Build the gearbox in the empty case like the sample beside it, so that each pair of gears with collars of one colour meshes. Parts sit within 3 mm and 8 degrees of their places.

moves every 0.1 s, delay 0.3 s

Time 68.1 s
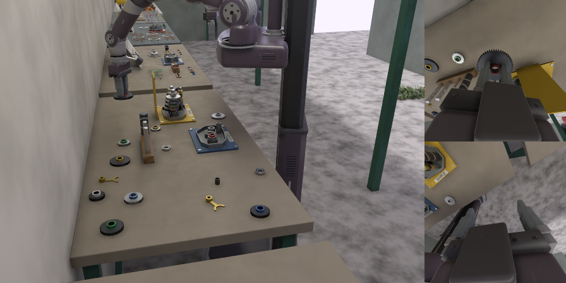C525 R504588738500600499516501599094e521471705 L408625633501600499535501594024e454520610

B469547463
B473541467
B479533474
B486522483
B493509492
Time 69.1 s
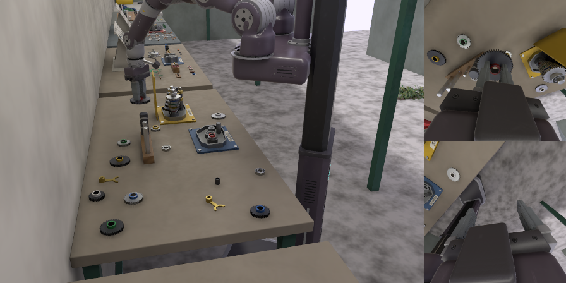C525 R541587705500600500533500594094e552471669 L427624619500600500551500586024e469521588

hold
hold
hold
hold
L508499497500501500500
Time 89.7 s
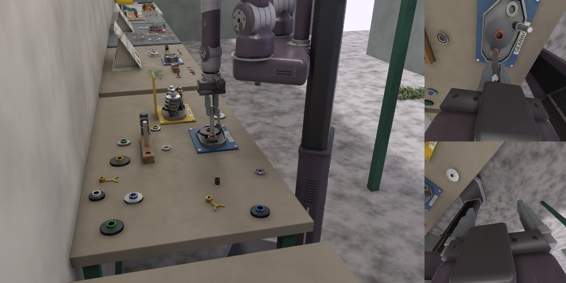C525 R541587706500600500533500594094e551471670 L499630588500600500598500521016e506504577

L500504499
L500505499
L500505499
L500504499
L500503499
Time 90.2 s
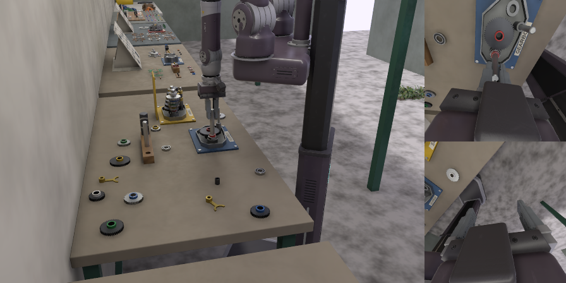C525 R541587706500600500533500594094e551471670 L499634588500600500598500521016e506507578

L500502499
hold
hold
hold
hold
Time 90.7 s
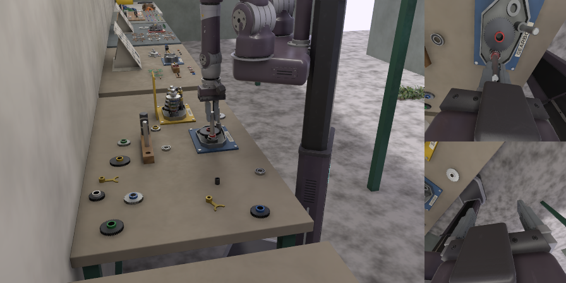C525 R541587706500600500533500594094e551471670 L499636588500600500598500521016e505510579

hold
L500500499
hold
hold
L500499499
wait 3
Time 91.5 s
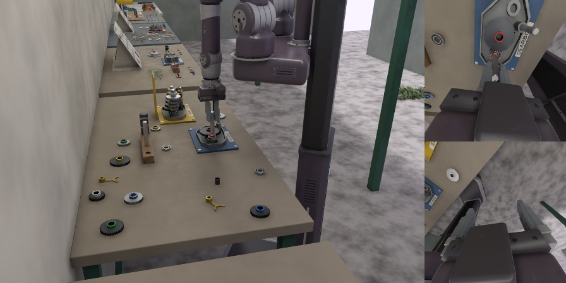C525 R541587706500600500533500594094e551471670 L499636588500600500598500521016e505510579

L500500499500500500510
L500500499500500500509
hold
hold
L500498499
L500493498
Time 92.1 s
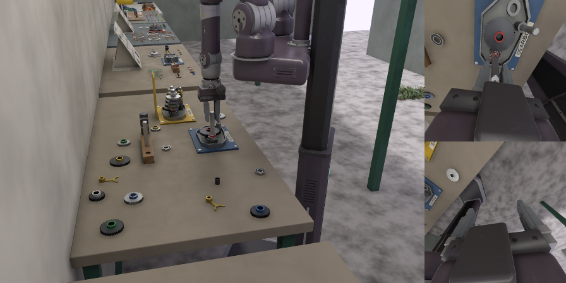C525 R541587706500600500533500594094e551471670 L499636588500600500598500521025e505510579

L500486498
L500479499
L499474499
L491476496500499500500
L481481494500498500505
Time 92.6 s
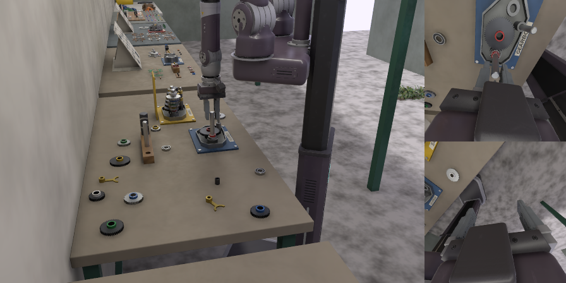C525 R541587706500600500533500594094e551471670 L499633588500600500598500521025e505507578

L467488491500496500500
L456493488500494500500
L451498486500494500500
L449500486499494501500
L450501486499494501500
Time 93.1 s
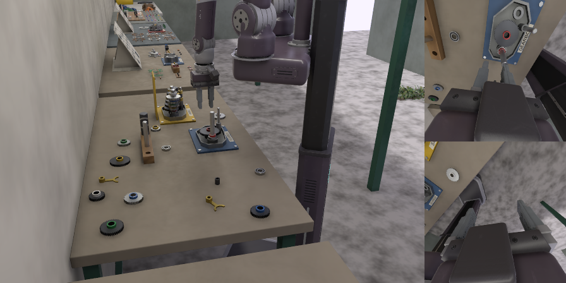C525 R541587706500600500533500594094e551471670 L490622586500600501597500524030e504498571

L450502486500494501500
L450502486500493501500
L450502486499493501500
L452503486499494501500
L456505487499495501500
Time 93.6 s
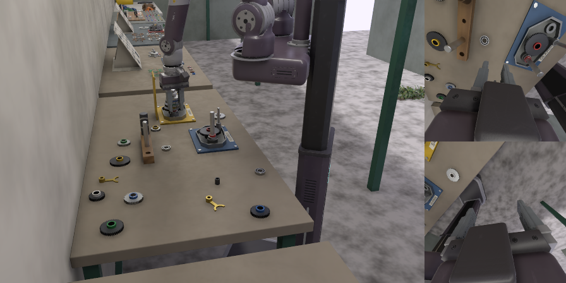C525 R541587706500600500533500594094e551471670 L463622579501600501594499535030e489501565

L468507490500496501500
L483508494
L493506497500499501500
hold
hold
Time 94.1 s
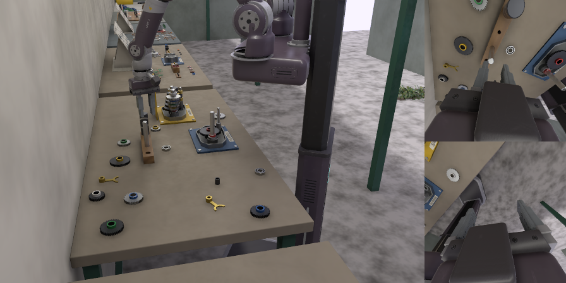C525 R541587706500600500533500594094e551471670 L440624572501600500589499545030e477509560

hold
hold
hold
L501506500
L502514500
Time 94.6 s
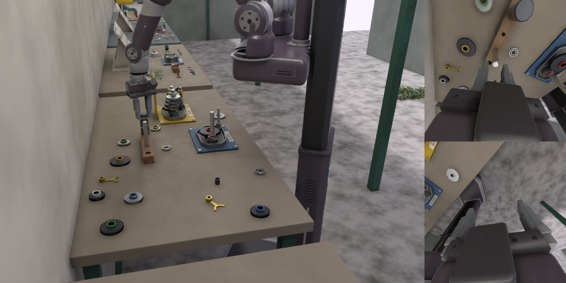C525 R541587706500600500533500594094e551471670 L438626571500600500589500546030e475511560

L502521499
L501524499
L501520499
L501513499
L501506499
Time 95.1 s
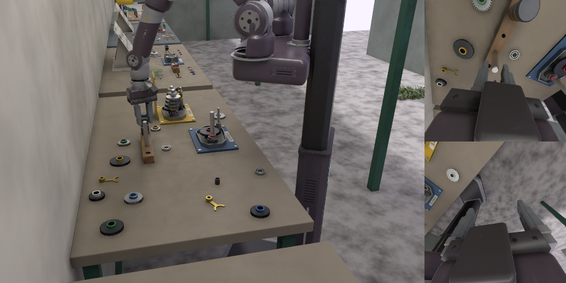C525 R541587706500600500533500594094e551471670 L438633572500600500589500546030e473515561

L501501499
hold
L500499499500500500470
hold
hold
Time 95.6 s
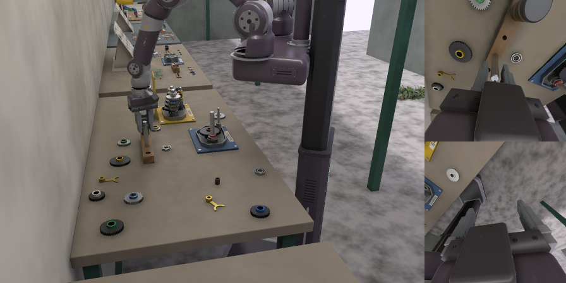C525 R541587705500600500533500594094e551471670 L438638572500600500589500546030e472521561

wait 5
L502499499
hold
hold
hold
L501492500e504495499
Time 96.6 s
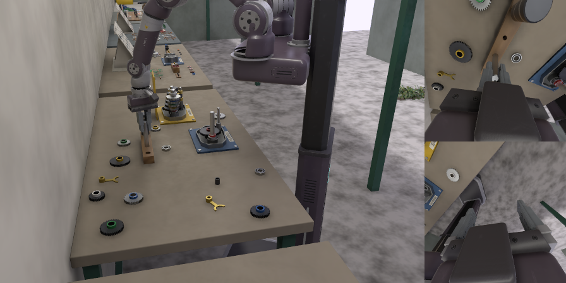C525 R541587705500600500533500594094e551471670 L438638572500600500589500546016e472521561

L501484500e507489498
L502476500
L504472500
L514474505
L524480512
